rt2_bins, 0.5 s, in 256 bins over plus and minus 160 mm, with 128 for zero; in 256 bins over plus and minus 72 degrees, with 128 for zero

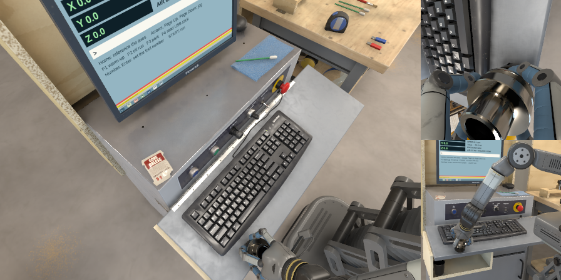R 363 384 846, 64 0 -77, -54 71 -45, 40, tips 0 -24 121, 34 0 122, 0 30 121, -22 0 122. Camera 392 498 1498, 34 -37 -86, -75 -66 -1

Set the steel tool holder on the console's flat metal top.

0 127 128 130 128 128 128 203 128 128 128 128 128 128 128 128 128 128 128 129
